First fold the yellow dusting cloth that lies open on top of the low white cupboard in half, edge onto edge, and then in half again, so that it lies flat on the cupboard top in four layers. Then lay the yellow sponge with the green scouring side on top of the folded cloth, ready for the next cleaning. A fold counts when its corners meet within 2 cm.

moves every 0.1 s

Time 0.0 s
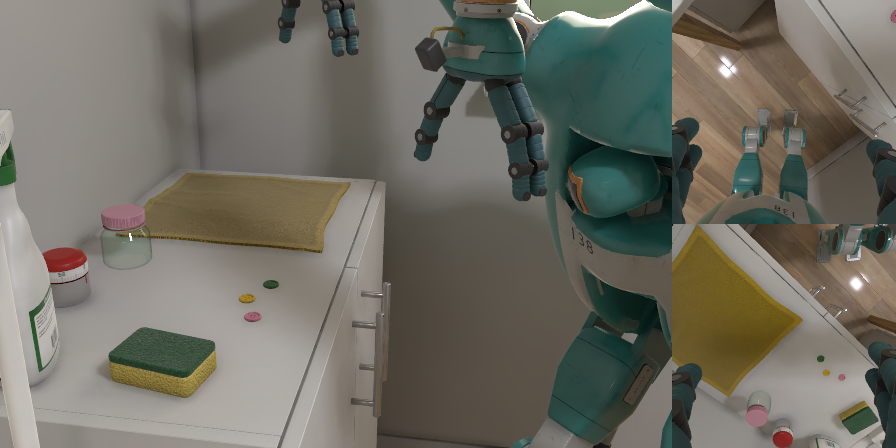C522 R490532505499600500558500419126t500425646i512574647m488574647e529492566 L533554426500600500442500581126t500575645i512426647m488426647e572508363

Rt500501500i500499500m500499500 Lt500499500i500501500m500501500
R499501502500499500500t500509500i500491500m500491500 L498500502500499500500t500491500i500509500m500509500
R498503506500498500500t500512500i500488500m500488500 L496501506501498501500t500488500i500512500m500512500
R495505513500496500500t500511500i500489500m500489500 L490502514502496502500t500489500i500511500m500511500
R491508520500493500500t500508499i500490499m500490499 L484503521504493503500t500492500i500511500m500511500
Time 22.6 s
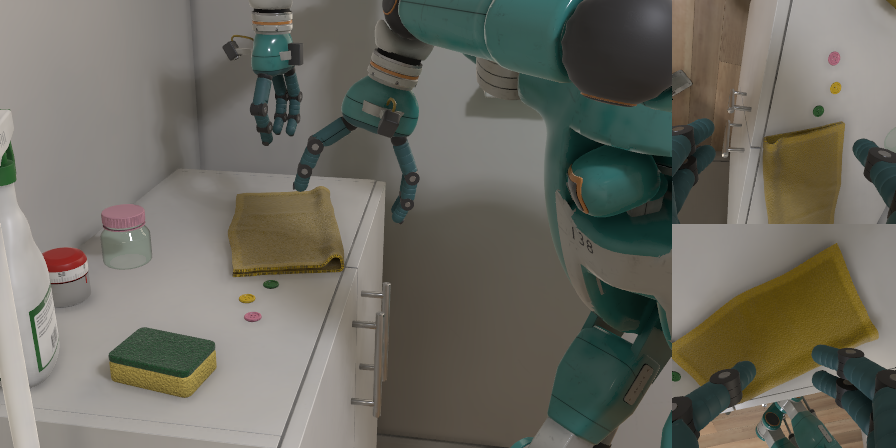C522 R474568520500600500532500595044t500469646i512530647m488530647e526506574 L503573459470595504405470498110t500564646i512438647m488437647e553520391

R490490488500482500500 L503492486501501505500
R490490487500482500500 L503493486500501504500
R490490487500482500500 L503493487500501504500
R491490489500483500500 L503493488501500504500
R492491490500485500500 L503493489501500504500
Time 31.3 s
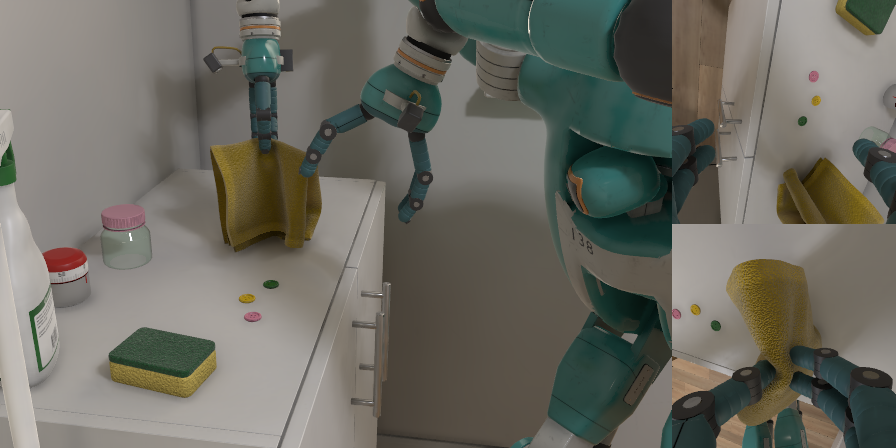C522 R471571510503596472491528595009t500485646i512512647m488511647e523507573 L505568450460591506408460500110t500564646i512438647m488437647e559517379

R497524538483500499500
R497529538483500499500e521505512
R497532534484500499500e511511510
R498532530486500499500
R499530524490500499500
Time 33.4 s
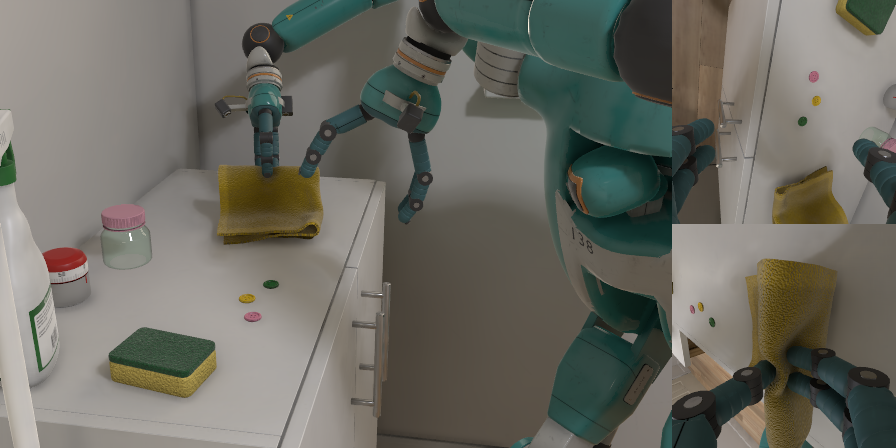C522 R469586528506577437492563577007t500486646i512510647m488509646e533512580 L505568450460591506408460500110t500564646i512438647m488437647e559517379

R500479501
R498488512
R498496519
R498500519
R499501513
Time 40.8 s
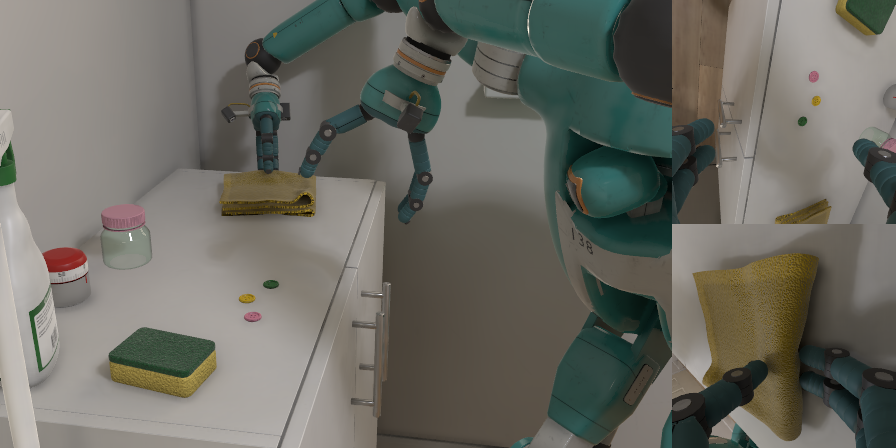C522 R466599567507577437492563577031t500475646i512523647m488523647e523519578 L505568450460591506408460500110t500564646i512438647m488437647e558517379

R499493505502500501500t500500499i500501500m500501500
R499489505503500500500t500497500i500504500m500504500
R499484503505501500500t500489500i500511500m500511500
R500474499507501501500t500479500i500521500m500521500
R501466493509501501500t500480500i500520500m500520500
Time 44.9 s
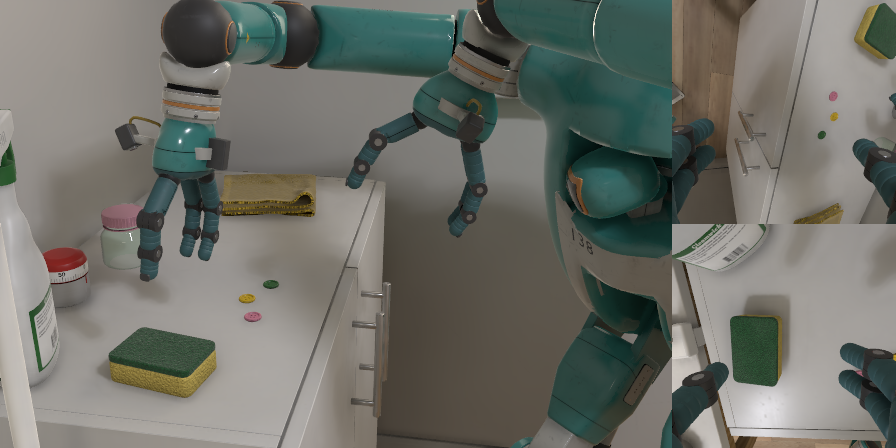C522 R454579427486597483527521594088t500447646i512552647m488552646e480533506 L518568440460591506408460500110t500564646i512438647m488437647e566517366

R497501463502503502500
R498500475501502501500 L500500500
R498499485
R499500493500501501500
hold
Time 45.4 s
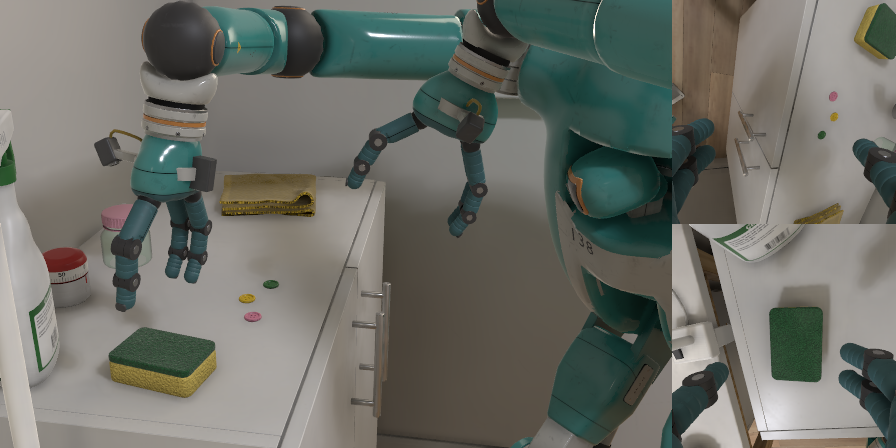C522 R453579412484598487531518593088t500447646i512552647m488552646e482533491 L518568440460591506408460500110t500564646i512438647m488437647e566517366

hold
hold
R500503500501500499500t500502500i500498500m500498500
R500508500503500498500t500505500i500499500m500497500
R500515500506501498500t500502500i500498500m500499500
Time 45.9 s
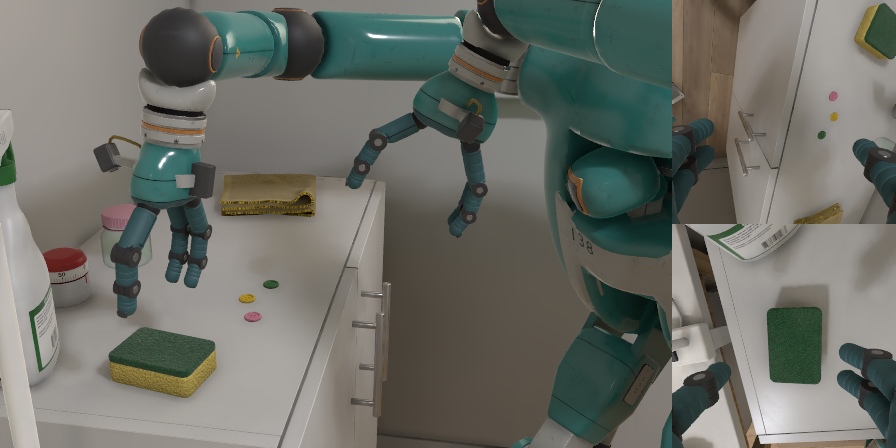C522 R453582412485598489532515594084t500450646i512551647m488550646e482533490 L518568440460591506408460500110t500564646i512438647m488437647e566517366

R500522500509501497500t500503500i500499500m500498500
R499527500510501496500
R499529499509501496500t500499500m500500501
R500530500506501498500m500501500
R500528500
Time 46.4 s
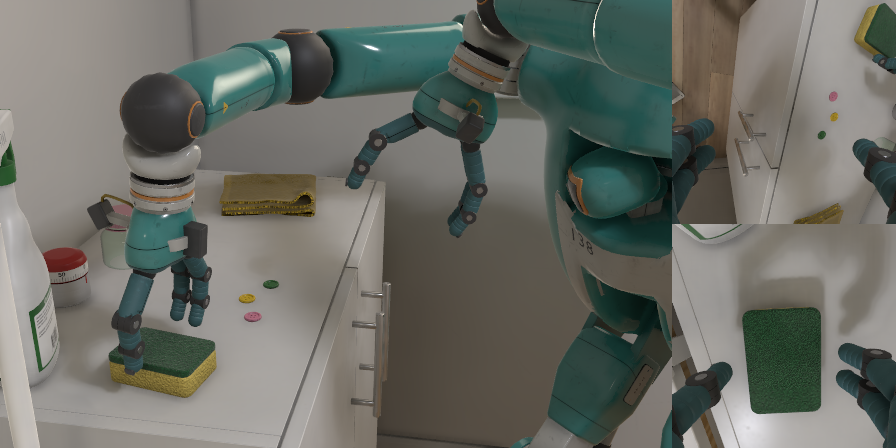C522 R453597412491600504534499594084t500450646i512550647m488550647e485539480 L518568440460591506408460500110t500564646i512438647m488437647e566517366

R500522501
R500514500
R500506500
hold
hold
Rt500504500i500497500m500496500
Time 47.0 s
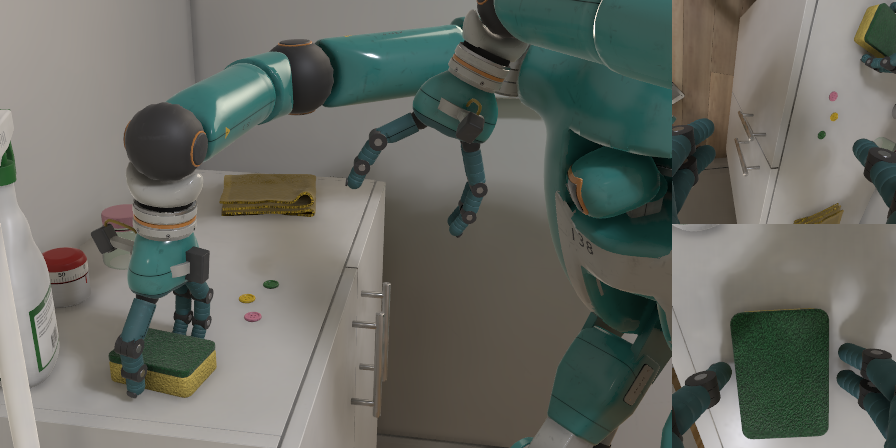C522 R453602412491599504534500594084t500449646i512550647m488550646e485542480 L518568440460591506408460500110t500564646i512438647m488437647e566517366

Rt500512500i500489500m500488500
Ri500489500m500488500
Ri500489500m500488500
Rt500504500i500495500m500495500
Rt500504500i500495500m500495500
Ri500495500m500495500
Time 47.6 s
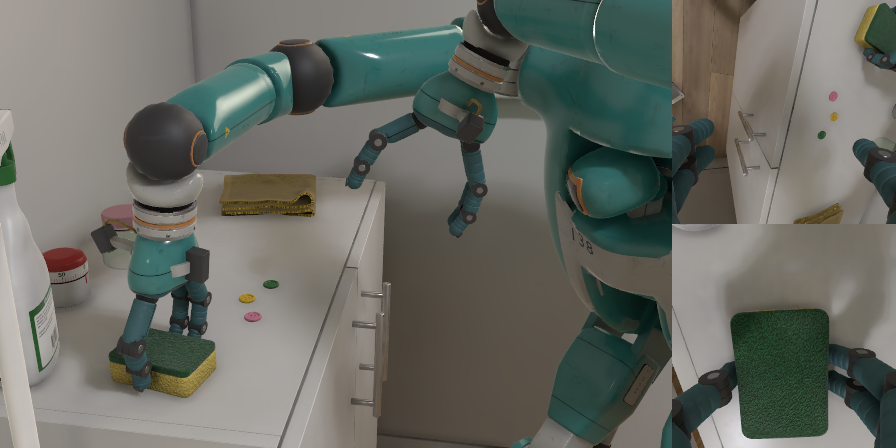C522 R453602412491599504534500594060t500461646i512538647m488537647e485542480 L518568440460591506408460500110t500564646i512438647m488437647e566517366

Rt500505500
Rt500501500i500499500m500499500
Rt500504499i500497499m500498499
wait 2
Rm500497500
R500497500
R500493501
R500486502
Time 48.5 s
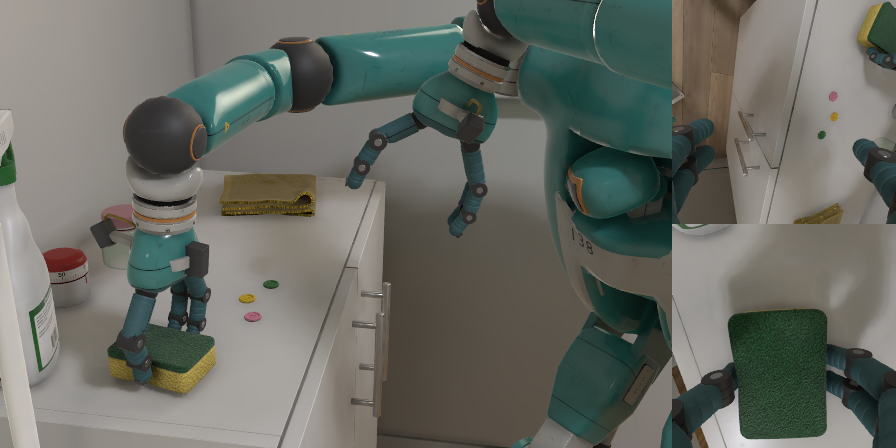C522 R453600413491599504534500594056t500462645i512535647m488535646e485541480 L518568440460591506408460500110t500564646i512438647m488437647e566517366

R501481503
R501478503
R500479503
R500485502
R500490501
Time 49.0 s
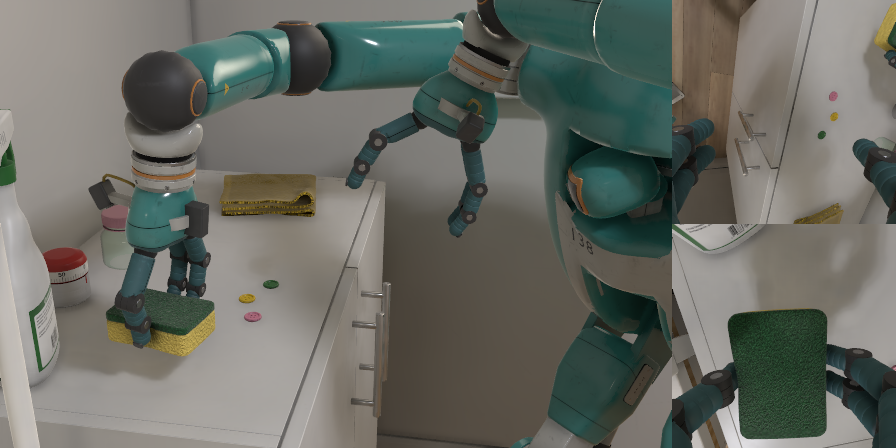C522 R453590414491599504534500594056t500462645i512535647m488535646e484536482 L518568440460591506408460500110t500564646i512438647m488437647e566517366

R500495501
hold
hold
hold
R500499505
R501497511
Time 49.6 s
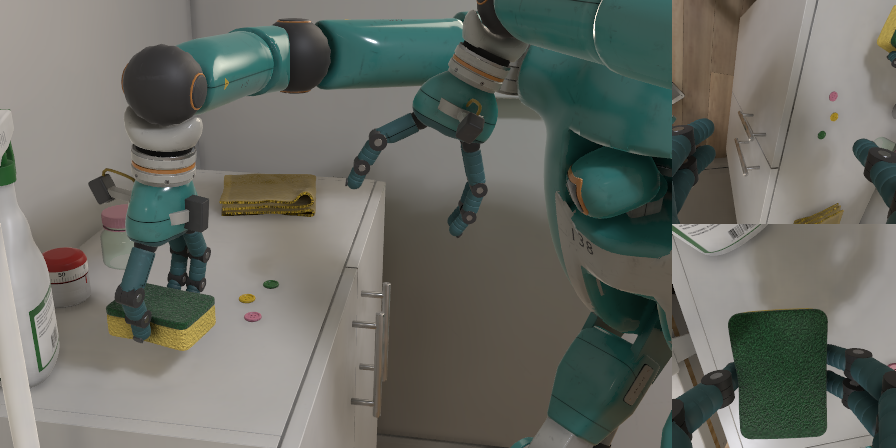C522 R453589414491599504534500594056t500462645i512535647m488535646e484536483 L518568440460591506408460500110t500564646i512438647m488437647e566517366

R502494521500499500500
R504492531500497500500
R505492542500496500500
R505493550500496500500
R505496554500496499500
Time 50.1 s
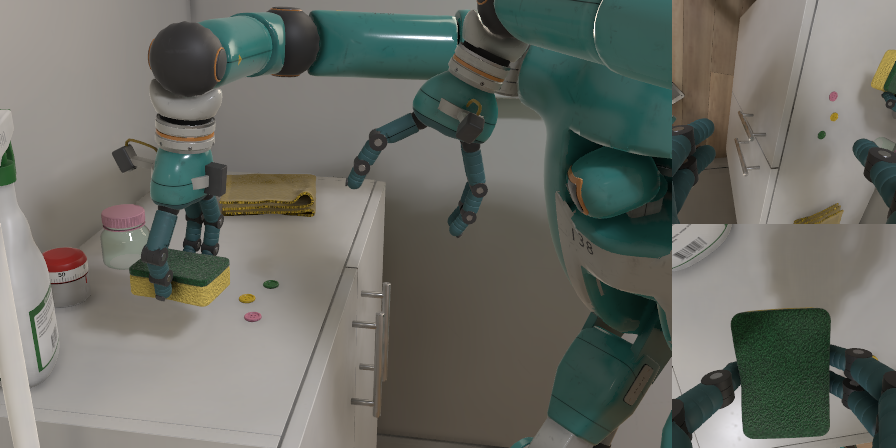C522 R455585433489599503529500596056t500462645i512535647m488535646e480534503 L518568440460591506408460500110t500564646i512438647m488437647e566517366

R506498555500496499500
R506500555500495499500
R506500555500495499500e511489556
R506500555500496499500e515486553
R506499555500496499500
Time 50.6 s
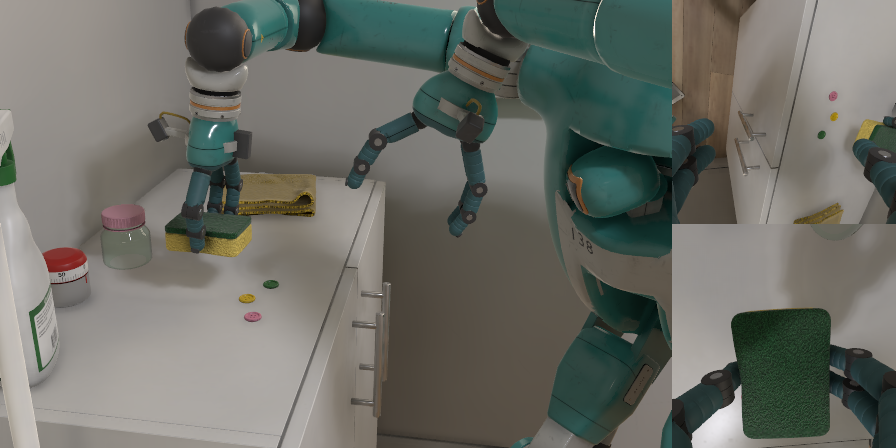C522 R458585460489599502522501598056t500462645i512535647m488535646e484529533 L518568440460591506408460500110t500564646i512438647m488437647e566517366

R506500555501495499500
R506500555501495499500
R505500555500496499500
R505499555500496500500
R506500555500495500500
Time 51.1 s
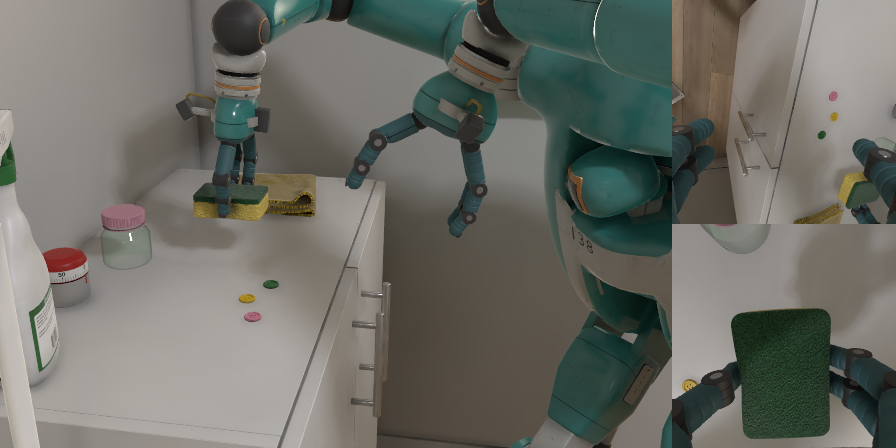C522 R461585492489599501513500599056t500462645i512535647m488535646e499519558 L518568440460591506408460500110t500564646i512438647m488437647e566517366

R506500555500495499500
R506500556500496499500
R506500556500496500500e541479523
R506499555500495500500e540483520
R506500554500495500500
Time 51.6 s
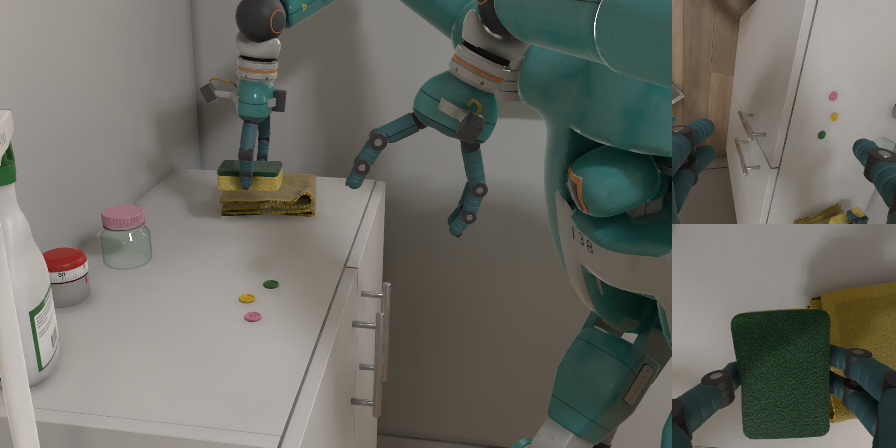C522 R464585522489599500504501600056t500462645i512535647m488535646e521507573 L519568440460591506408460500110t500564646i512438647m488437647e566517366

R505501553501496499500
R505503549501496499500
R504508540500497500500
R504514530500498500500
R503521519501499500500
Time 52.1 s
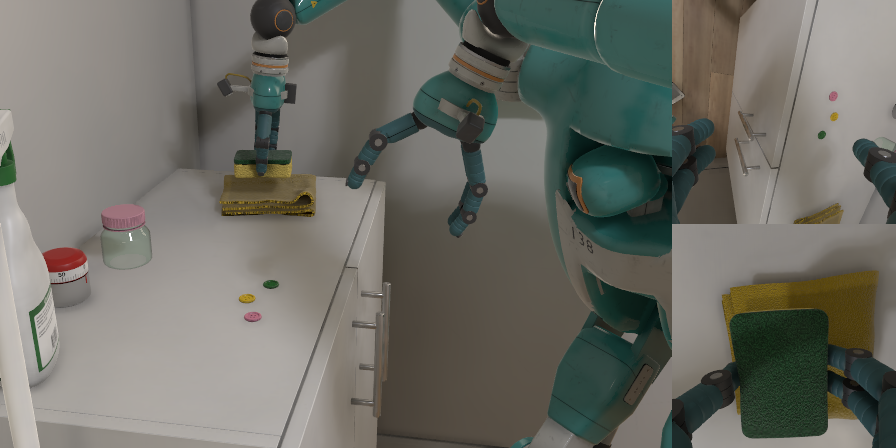C522 R467588545490599499498501600056t500462645i512535647m488535646e534502576 L519568440460591506408460500110t500564646i512438647m488437647e566517366

R501524511501499500500
R501521506e495505501
R501514503
R500507501
hold
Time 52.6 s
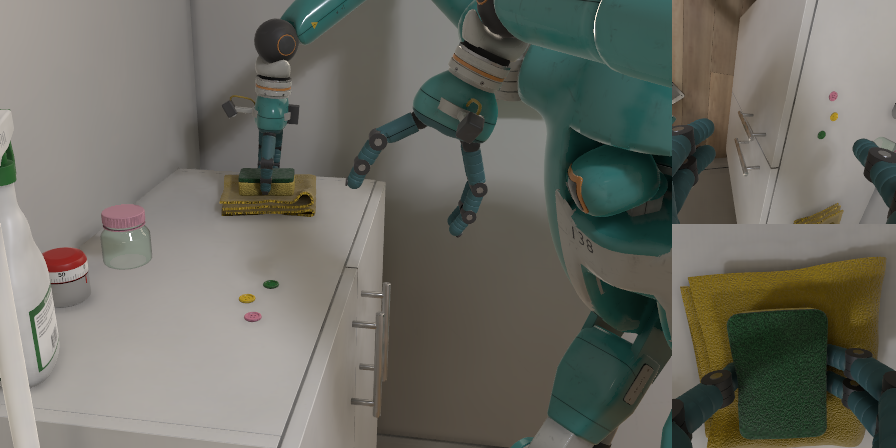C522 R467597548490599500497500600056t500462645i512535647m488535646e532504576 L518568440460591506408460500110t500564646i512438647m488437647e566517366

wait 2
Rt500502500i500499500m500499500
Rt500497500i500504500m500504500
Rt500492500i500510500m500510500
Rt500491500i500511500m500511500
Rt500492500
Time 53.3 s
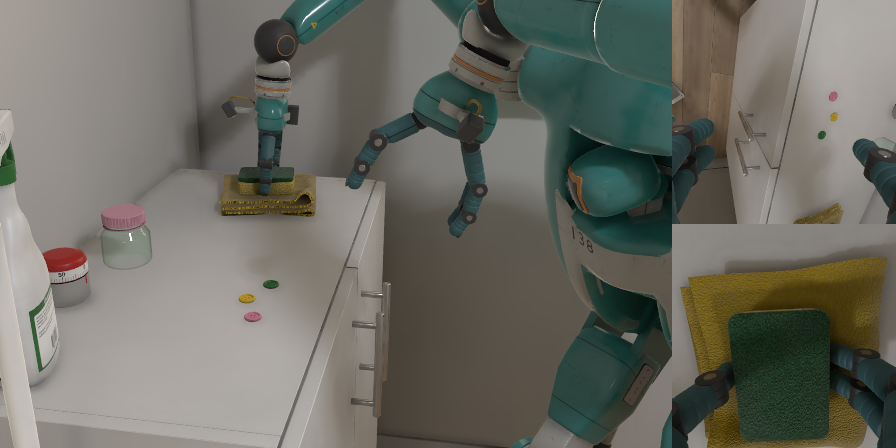C522 R467597548490599500497500600071t500456645i512543647m488543647e532504576 L518568440460591506408460500110t500564646i512438647m488437647e566517366

Rt500496500i500504500
hold
hold
R500497500t500495500i500505500m500505500
R500492500
R500484499
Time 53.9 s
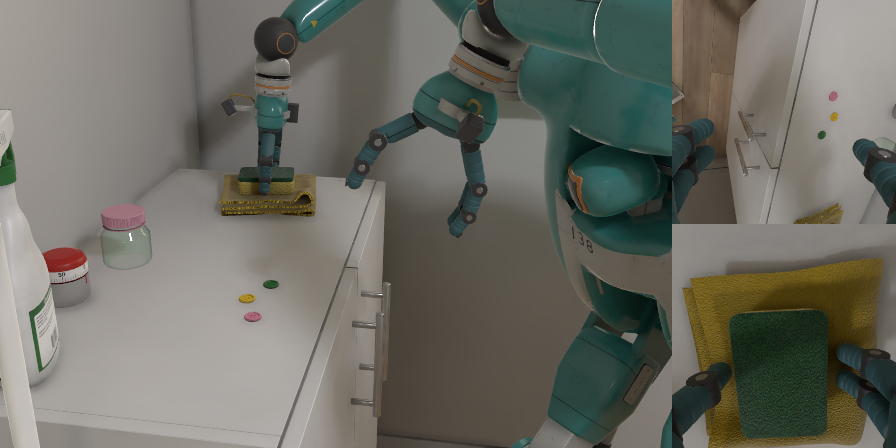C522 R467596548490599500497500600083t500450646i512549647m488549647e533504577 L518568440460591506408460500110t500564646i512438647m488437647e566517366

R500474499m500502500
R502465493499501501500
R505460483497502503500
R510461472496503504500e518497503
R512466464495504505500e515498503
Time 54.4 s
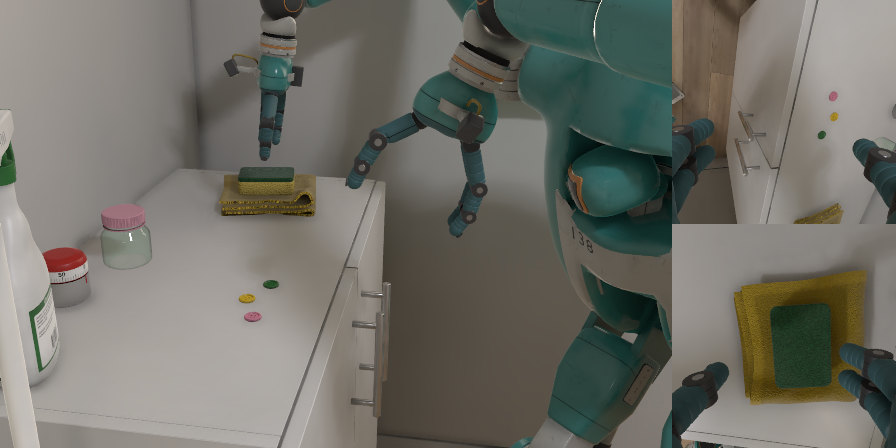C522 R469580543486599498499502600087t500447646i512551647m488552647e541501578 L518568440460591506408460500110t500564646i512438647m488437647e566517366

R512472463495504505500e511498502
R511477468496503505500e508498501
R509483475497502504500
R506488484497502502500
R503494491498501501500
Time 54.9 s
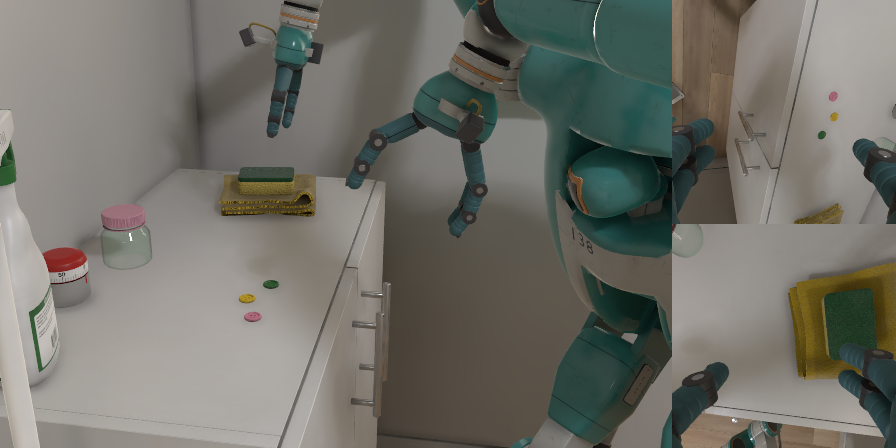C522 R475566527477597492504509599088t500447645i512551647m488552647e545500578 L519568440460591506408460500110t500564646i512438647m488437647e566517366

hold
hold
hold
hold
hold
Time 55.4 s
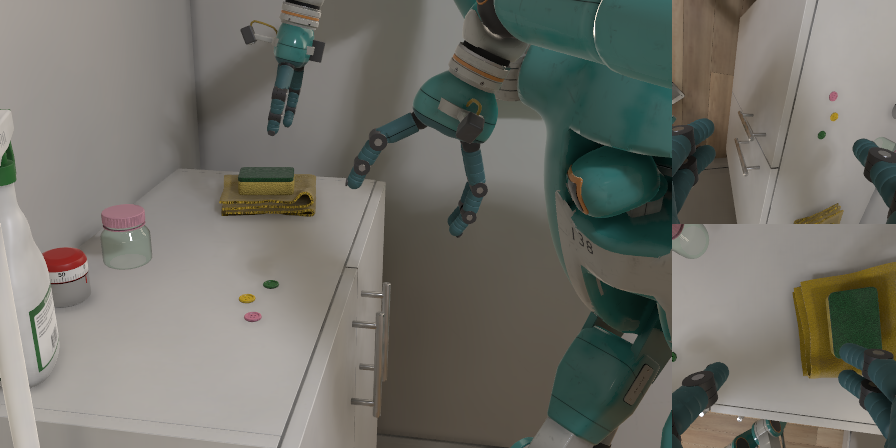C522 R475566526477597491505510599088t500447645i512551647m488552647e545500578 L518568440460591506408460500110t500564646i512438647m488437647e566517366

hold
hold
hold
hold
hold
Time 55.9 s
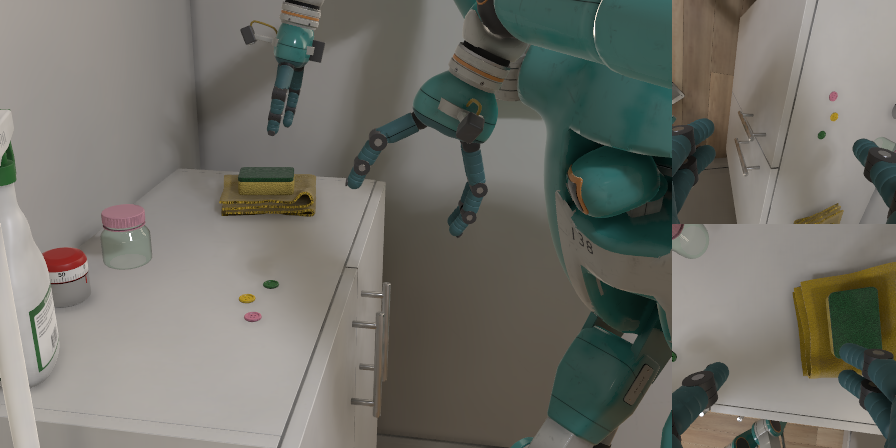C522 R475566526477597491505510599088t500447645i512551647m488552647e545500578 L518568440460591506408460500110t500564646i512438647m488437647e566517366

done
